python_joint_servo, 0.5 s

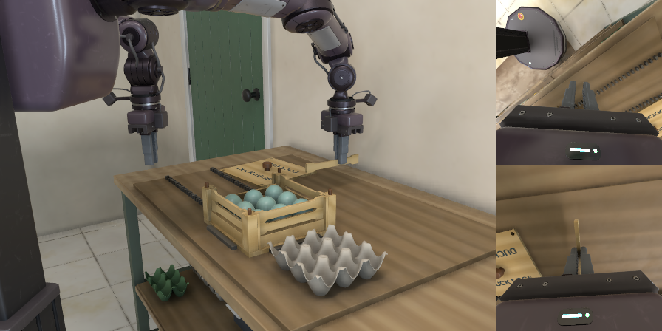R joints 82 43 -108 38 -70 15 -41, 561 -486 98, 0 0 -100, -78 -62 0, 5. L joints 95 2 -111 93 -69 4 89, 396 -41 136, 0 0 -100, 100 -4 0, 13. Torso joints 849. Base. Camera -599 -469 416, 94 18 -28, 18 -98 -3
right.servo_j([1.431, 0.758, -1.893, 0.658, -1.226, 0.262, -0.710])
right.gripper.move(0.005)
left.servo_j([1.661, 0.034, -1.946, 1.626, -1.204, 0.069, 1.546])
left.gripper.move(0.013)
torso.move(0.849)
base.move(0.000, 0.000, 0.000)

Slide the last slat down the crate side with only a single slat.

right.servo_j([1.635, 1.089, -1.893, 1.453, -1.312, 0.060, -0.313])
right.gripper.move(0.000)
left.servo_j([1.660, 0.035, -1.947, 1.625, -1.203, 0.070, 1.543])
